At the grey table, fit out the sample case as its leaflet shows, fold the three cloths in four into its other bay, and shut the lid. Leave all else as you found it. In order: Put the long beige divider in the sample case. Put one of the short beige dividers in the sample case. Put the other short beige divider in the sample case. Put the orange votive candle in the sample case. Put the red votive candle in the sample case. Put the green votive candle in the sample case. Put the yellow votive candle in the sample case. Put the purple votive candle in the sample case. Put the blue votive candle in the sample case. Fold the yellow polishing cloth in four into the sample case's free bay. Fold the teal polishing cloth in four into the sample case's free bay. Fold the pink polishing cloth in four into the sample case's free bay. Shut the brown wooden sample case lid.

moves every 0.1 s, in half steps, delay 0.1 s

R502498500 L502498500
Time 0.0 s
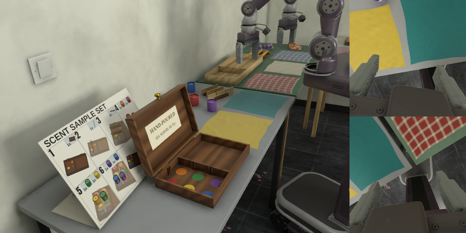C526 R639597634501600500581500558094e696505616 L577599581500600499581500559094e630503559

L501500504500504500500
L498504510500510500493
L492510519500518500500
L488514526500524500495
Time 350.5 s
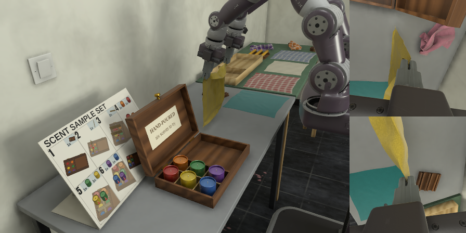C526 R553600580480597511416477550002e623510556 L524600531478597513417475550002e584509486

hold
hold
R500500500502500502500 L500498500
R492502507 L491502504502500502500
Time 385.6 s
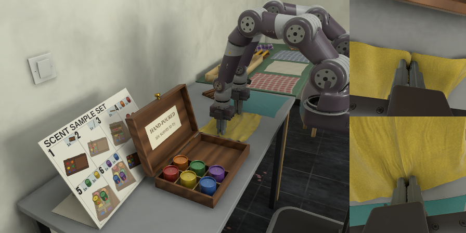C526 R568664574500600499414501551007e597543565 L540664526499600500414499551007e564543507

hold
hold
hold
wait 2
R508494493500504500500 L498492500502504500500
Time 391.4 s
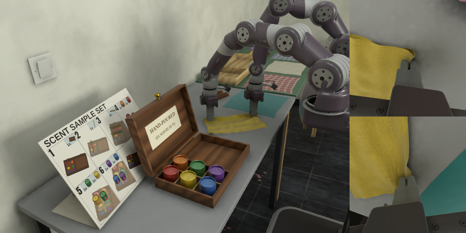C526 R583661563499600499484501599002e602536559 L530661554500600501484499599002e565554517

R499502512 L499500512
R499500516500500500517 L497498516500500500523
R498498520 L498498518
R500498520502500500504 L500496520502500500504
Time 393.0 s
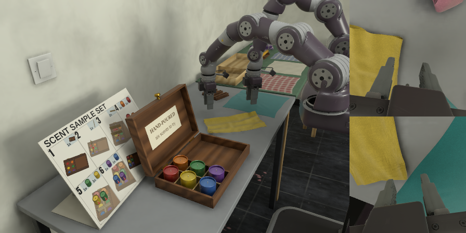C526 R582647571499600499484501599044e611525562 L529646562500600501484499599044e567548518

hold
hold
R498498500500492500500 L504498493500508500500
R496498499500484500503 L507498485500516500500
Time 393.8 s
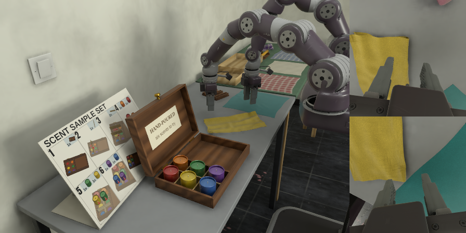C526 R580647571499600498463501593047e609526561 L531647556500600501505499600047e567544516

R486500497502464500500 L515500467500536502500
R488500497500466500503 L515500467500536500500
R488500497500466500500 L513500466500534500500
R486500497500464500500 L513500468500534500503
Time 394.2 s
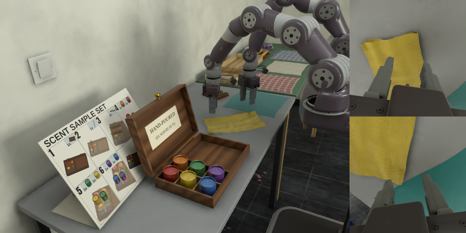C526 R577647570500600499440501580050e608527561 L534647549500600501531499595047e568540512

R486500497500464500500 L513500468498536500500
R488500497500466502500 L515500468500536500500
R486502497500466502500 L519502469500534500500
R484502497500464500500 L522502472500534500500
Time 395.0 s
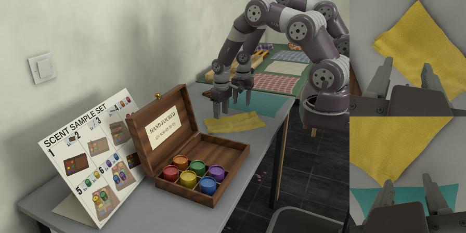C526 R570649569501600499410501543050e604531560 L542649539501600501572499569050e571535508

R477506491500464502500 L534506483500536500500
R479506491500466502500 L535506481500536500500
R479506491500466500500 L533506480500534500500
R477506493500466500500 L532506482500534500500
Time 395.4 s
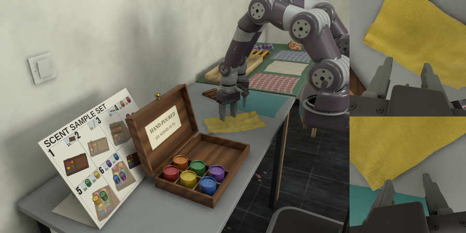C526 R565651567501600498402501518050e602534559 L549650535501600501588499548050e573533508

R477508491500466500500 L532508486500532500500
R478510489500470502500 L533510491500530500500
R477516483502474502500 L530516502500526500500
R478520479502478500500 L528520512500522500500
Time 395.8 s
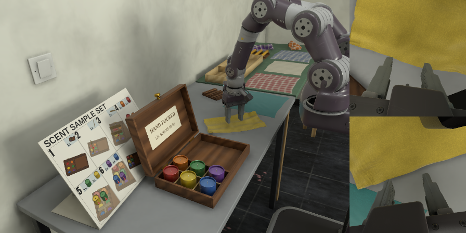C526 R559654565501600499400501493050e598538557 L556653533501600501597499525050e576533509

R480520479500484500500 L523520517500516500500
R485516484500490502500 L517516514500510500500
R494508490500494502500 L510510508500506500500
hold
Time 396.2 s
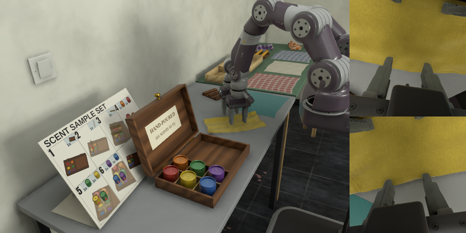C526 R556657562501600499401501484050e595542555 L560657536501600500599499516050e578536512

hold
hold
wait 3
L500496500
hold
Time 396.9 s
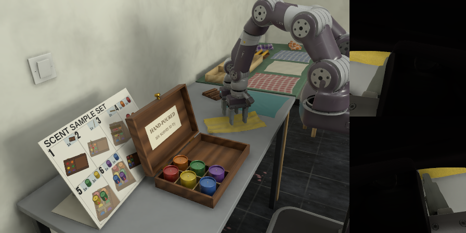C526 R556657562501600499401501484050e595542555 L560657536501600500599499516050e578536512

hold
hold
R500508500 L502510498
R500518500 L502520500
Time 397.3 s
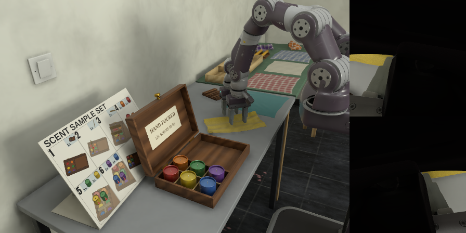C526 R556658562501600499401501484050e595543555 L560657536501600501599499516050e577536512

R502526502 L502526500
R502528502 L502528500
R500524500 L502524500
R502518498 L502516500
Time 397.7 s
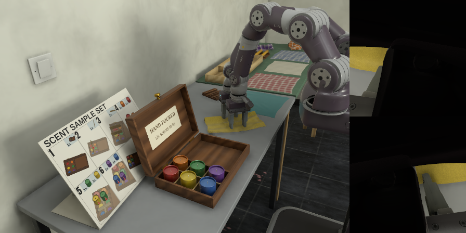C526 R555662562501600499401501484050e593546556 L560663536501600500599499516050e576540514

R502510500 L500508500
hold
hold
hold
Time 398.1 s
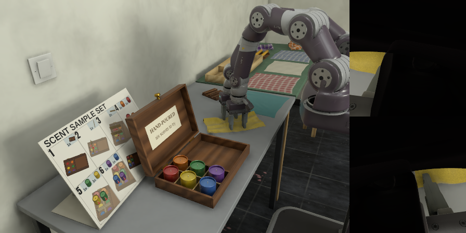C526 R556664562501600499401501484050e593548556 L559663537501600500599499516050e576542515

R502504500500500500490 L502504498500500500490
R502504500500500500490 L502504498500500500490
hold
R504506499500500500503
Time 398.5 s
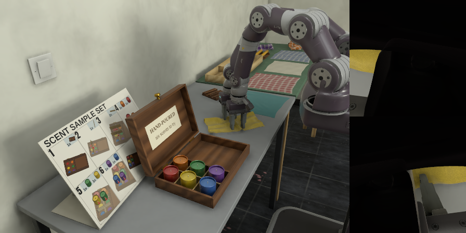C526 R555664562501600499401500484040e593548556 L559663537500600500599500516040e576542515

R504506499500500500494 L502504498500500498494
R504504499500500498490
hold
R502506498500500500503
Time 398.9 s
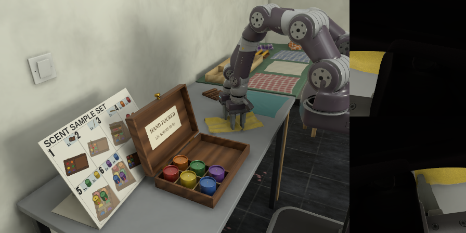C526 R556664562501600499401501484033e593548556 L559663537500600501599500516035e576542515

R504506499500500500495 L502504498498500498492
hold
hold
hold
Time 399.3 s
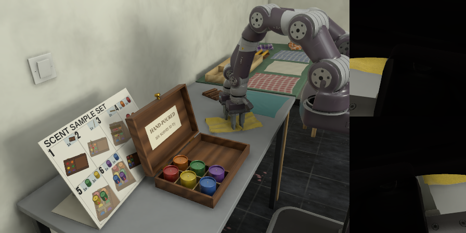C526 R556664562501600499401501484028e593548556 L559663537501600500599499516027e576542515

R502504500500500500490 L504504499500500500493
R502504500500500500490
R504504501500500500503
R504504499500500500494 L502504498500500498493
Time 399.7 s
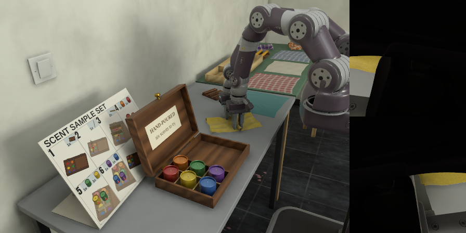C526 R556664562501600499401500484019e593548556 L559663537500600500599500516020e576542515

R504504499500500498490
hold
hold
R502504500500500500503
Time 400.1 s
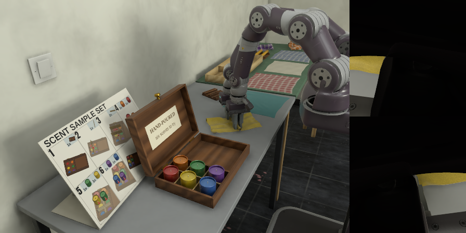C526 R556664562501600499401501484012e593548556 L559663537501600500599499516013e576542515

R502504500500500500496 L502504498500500500494
hold
hold
hold
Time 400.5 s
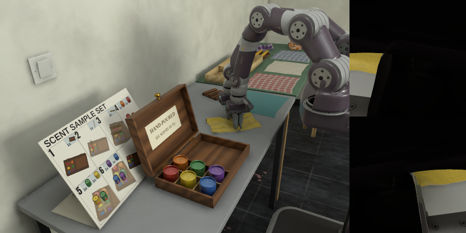C526 R556664562501600499401501484008e593548556 L559663537500600501599500516010e576542515

R502504498500500500495 L502504498500500498495
hold
hold
hold
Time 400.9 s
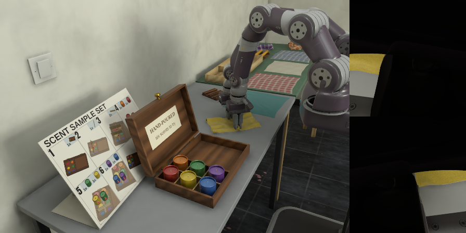C526 R556664562501600499401501484003e593548556 L559663537501600501599499516009e576542515

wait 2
L502502498
R504502499 L502500498
R504500499
R502498498 L502498498
hold
L502498498
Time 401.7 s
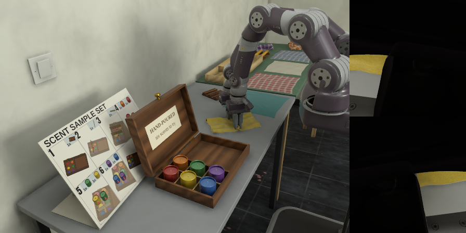C526 R556664562501600499401501484003e593547556 L559663537501600501599499516009e576541515

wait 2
R502498500
L502498498500500502510
L504496499500500502506
R502498498 L506496499
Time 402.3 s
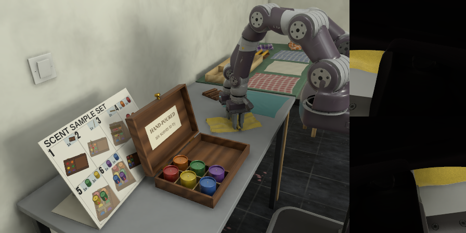C526 R556664562501600499401501484003e593547556 L560663537501600501599499516019e576541515

L508498500500500500505
L508498500
L506500501
L502502500
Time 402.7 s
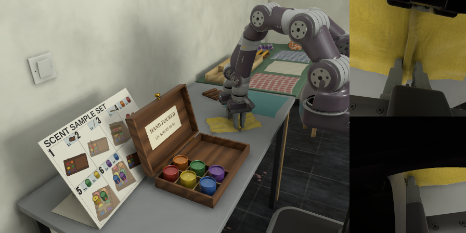C526 R556664562501600499401501484003e593547556 L561663537501600500599499516020e577541515

L500506498
L500506498
L502504498
L502504498500500500492
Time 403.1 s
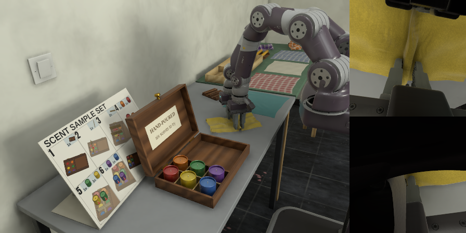C526 R556664562501600499401501484003e593547556 L561663537500600501599499516020e577541515

hold
hold
hold
L502504498498500498495
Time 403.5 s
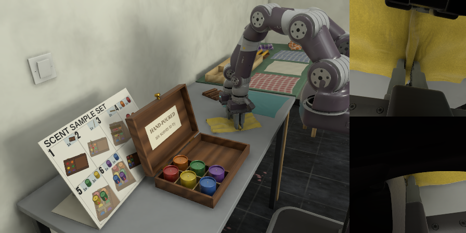C526 R556664562501600499401501484003e593547556 L561663537500600501599500516013e577541515

hold
hold
L502504498500500500500
L502504498500500500495
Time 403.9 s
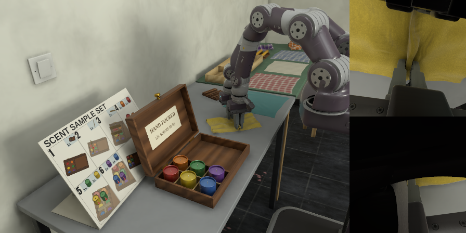C526 R556664562501600499401501484003e593547556 L561663537501600500599499516011e577541515

hold
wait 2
R500490500 L502494498
R502480500 L502484498
R502472498 L500474498
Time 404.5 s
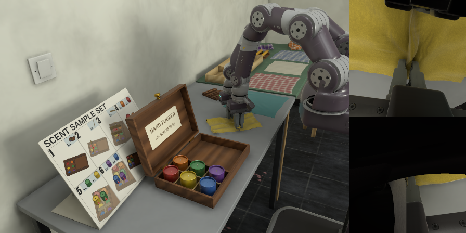C526 R556662562501600499401501484003e593546556 L561662537501600500599499516010e577540515

R502468498 L500466498
R500466498 L500464498
R502470498 L500466498
R502474500 L498470498
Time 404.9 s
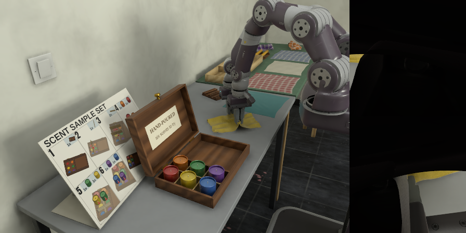C526 R556656562501600499401501484003e596541555 L561655537501600500599499516010e579535512

R502478500 L498476500
R500486500 L500486500
hold
hold
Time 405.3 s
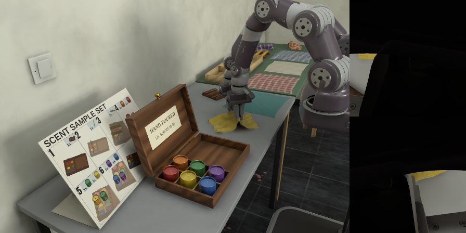C526 R556653562501600499401501484003e597539555 L560652537501600500599499516010e579533511

L502500498
R502496498 L502498498
R502486498 L502486498
R502474498 L502472498
R502462498 L502462498
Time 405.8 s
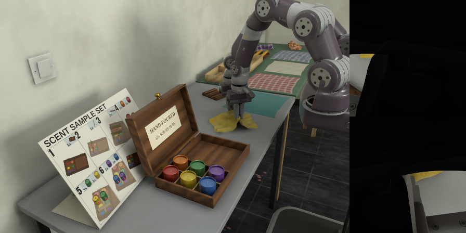C526 R556651562501600499401501484003e597538555 L560651537501600500599499516010e580532510

R502454498 L502456500
R502452500 L502452498
R502452500 L500452498
R502452498 L500452500
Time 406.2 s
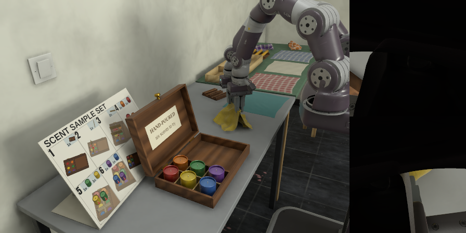C526 R556641562501600499401501484003e601531554 L560640537501600500599499516010e583524506

R502454498 L500454500
R502454500 L502454498
R502456500 L502456498
R502462498 L502462498
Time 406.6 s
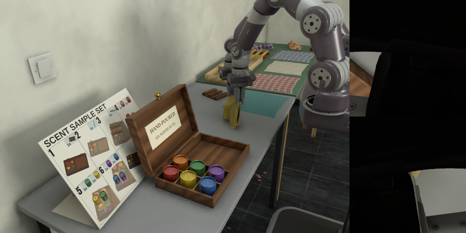C526 R556632562501600499401501484003e605527554 L560632537501600500599499516010e585520502

R500472498 L500474498
R502486498 L500486500
hold
L502498500
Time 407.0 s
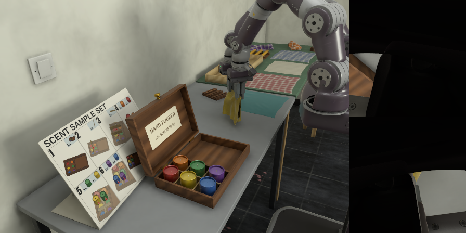C526 R556628562501600499401501484003e607524553 L560627537501600500599499516010e587517500

hold
hold
hold
R500498500
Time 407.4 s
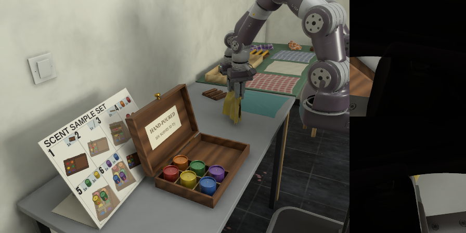C526 R556628562501600499401501484003e607524553 L560627537501600500599499516010e587517500

hold
hold
R502498498
hold
